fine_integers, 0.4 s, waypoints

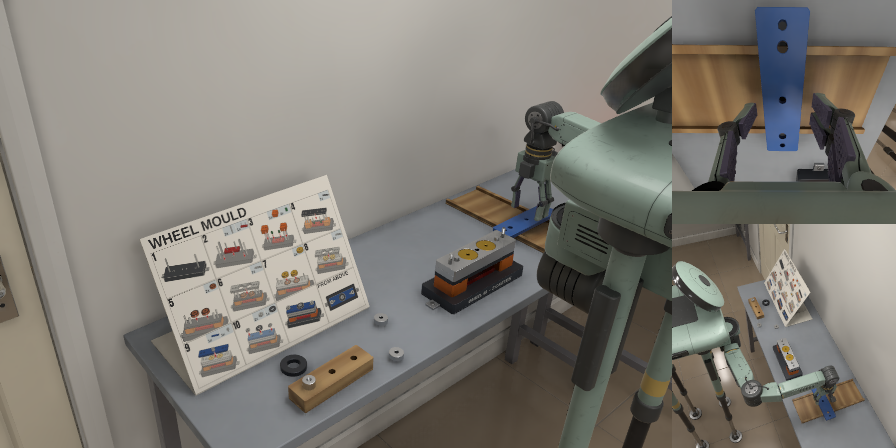R 608 -405 62, 0 1 -100, -100 -1 0, 69. Base. Camera -223 896 865, 67 -54 -50, -62 -78 0
60769,-40489,6246,-22248,22130,139,6897,0,0,0

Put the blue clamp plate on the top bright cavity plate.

60974,-40803,3355,-22259,22153,-13,6897,7,1,0
